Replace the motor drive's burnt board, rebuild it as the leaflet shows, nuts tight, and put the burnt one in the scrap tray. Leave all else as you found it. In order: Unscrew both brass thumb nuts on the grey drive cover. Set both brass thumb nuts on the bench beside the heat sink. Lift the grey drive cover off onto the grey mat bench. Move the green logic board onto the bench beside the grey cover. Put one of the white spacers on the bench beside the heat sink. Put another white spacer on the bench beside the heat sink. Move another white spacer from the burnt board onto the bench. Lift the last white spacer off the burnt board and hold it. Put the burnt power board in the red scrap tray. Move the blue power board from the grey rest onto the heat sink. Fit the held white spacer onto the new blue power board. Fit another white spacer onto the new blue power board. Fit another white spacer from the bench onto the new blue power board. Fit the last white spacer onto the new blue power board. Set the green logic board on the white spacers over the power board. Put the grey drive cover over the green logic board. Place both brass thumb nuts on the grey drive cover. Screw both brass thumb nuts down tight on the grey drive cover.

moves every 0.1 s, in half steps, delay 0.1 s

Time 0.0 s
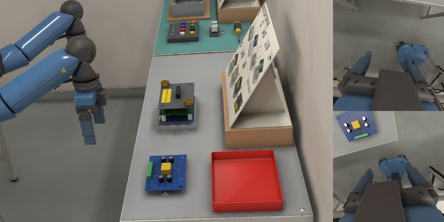C529 R441692559500600500487500401094e370657533 L415707682500600500487500401094e354670635

hold
B501501500
B504504500
R500500500 L500500500 B507508500
B511513501
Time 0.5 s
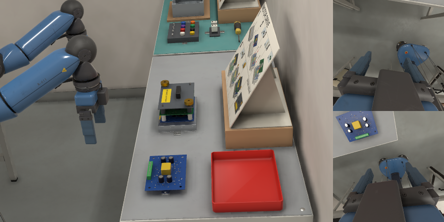C529 R443692560500600500487500401094e372657534 L416707683500600500487500401094e355670637

B514517501
B517520501
B520524501
B524527501
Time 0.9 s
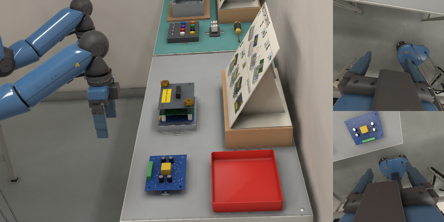C529 R450692568500600500488500401094e377657540 L423707690500600500488500401094e361670642

B526530501
B528532501
B530535501
B533537501
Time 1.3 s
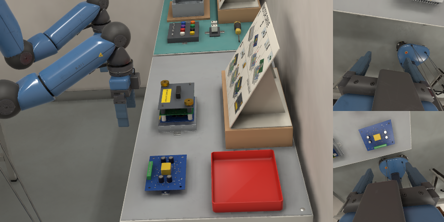C529 R463692580500600500488500401094e390657551 L436707703500600500488500401094e373670654

B534539501
B535541502
B535542502
B536542502
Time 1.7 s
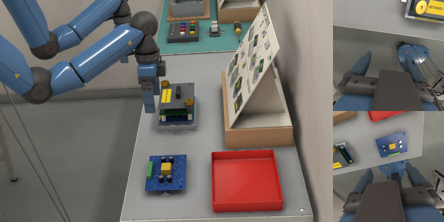C529 R481692597500600500488500401094e408657567 L453707719500600500489500401094e390670670

B537542501
B537542501
B536542502
B535541502
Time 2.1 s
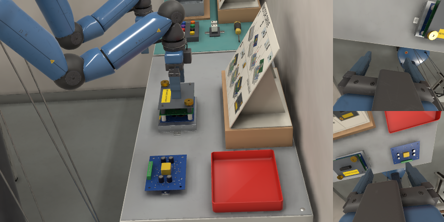C529 R499692614500600500489500401094e426657584 L471707736500600500489500401094e408670687

B534540501
B532538501
B531536502
B529533502
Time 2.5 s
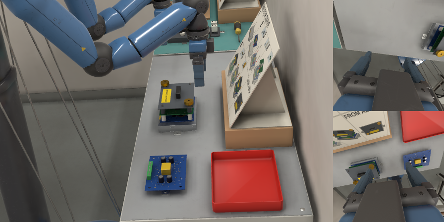C529 R516692631500600500489500401094e443657601 L487707753500600500489500401094e425670703

B526530501
B523527500
B521524501
B518521501
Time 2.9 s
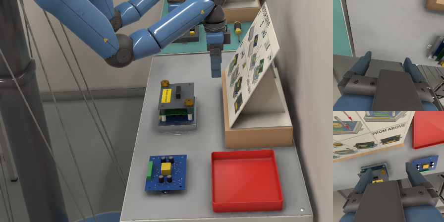C529 R529692643500600500490500401094e457657613 L500708765500600500490500401094e438670715

B515517501
B511513500
B508510500
B505506500
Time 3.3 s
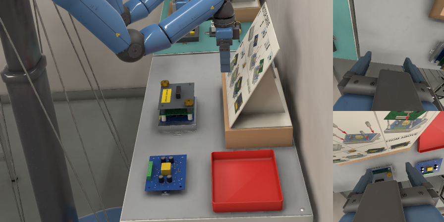C529 R536692650500600500490500401094e464657620 L506708772500600500490500401094e446670723

hold
hold
R478514501500504500460 L489502472500520500460
R458534507500506500460 L484506446500544500460
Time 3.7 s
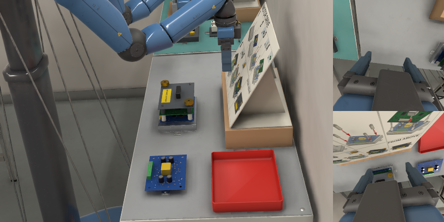C529 R536692650500600500489500401094e466657622 L507707772500600500488500401094e447670724

R444548515500510500460 L481508435500558500460
R435556519500516500500 L480510434500566500500
R429560517500518500460 L480510436500570500460
R429560517500518500465 L483510440500570500472
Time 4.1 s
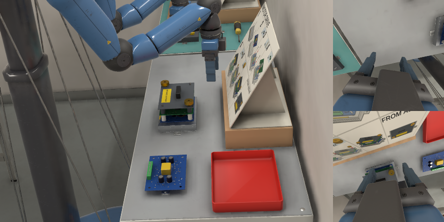C529 R523704654500600500480500402070e455663620 L502710757500600500445500417063e439672716

R430560516500516500500 L483508443498570499500
R432560515500516500500 L483508443498570499500
R448554513502512501500 L484508446500570500500
R467544508502508501500 L485508448500570500500
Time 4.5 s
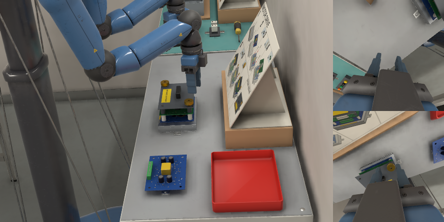C529 R508717657500600499468499405042e442669617 L499711745500600500410500457042e430673710

R484528504 L486508449500570500500
L486508449499570502500
R500502500 L486508449499570502500
L485508448498570499500
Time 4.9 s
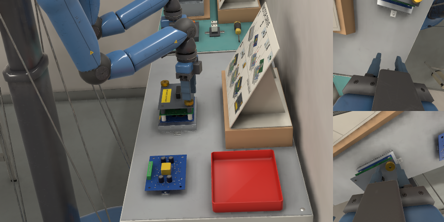C529 R505722658500600500465500406042e438670615 L495713733500600501400500510042e423673707

L483508447498570499500
L485508448500570500500
L484508446500570500500
L484508446498570499500
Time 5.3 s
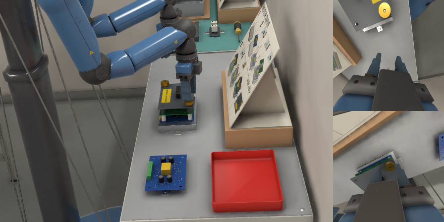C529 R505722658500600500466500406042e438670615 L492715722500600501420500560042e416672707

L485508444498570499500
L483508440500570500500
L480510436500570500500
R500500500 L480512434499568502500
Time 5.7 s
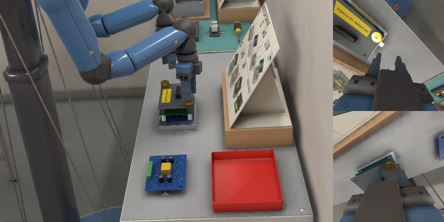C529 R505722658499600500466500406042e438670615 L488717708500600501463499593042e410671710

L483518440499558502500
L486524454498546499500
L492518474498526499500
L498508492
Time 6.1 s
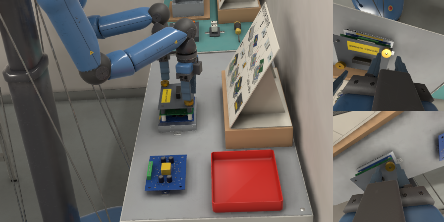C529 R505722658500600500466500406042e438670615 L485721697500600501503499600042e407670715

hold
hold
L500500500
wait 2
R496514495 L497514498
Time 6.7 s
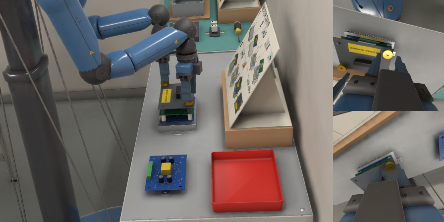C529 R505722658500600500466500406042e438670615 L485722696500600500504500600042e407670715

R493528493 L493528496
R494528494 L495526497
R499520497501500498500 L498518499
R500510500 L498510499
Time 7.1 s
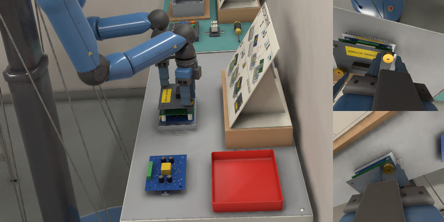C529 R504727657499600500466500406042e437671614 L484726696500600500504500600042e406670715

hold
L500500500
R500500500500500500460 L500500500499500502460
R500500500500500500460 L500500500499500502460
